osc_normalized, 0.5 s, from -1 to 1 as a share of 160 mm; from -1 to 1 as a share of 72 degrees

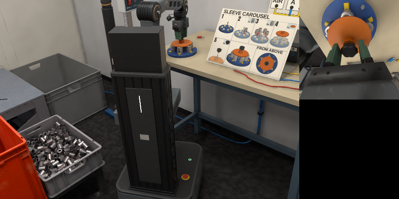R 375 -81 953, 0 0 -100, 91 -41 0, 46. Base. Camera -1342 -443 1543, 82 29 -50, 28 -96 -9

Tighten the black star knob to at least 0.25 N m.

[0.000, 0.000, 0.000, 0.001, 0.001, 0.648, 0.02, 0.000, 0.000, 0.000]
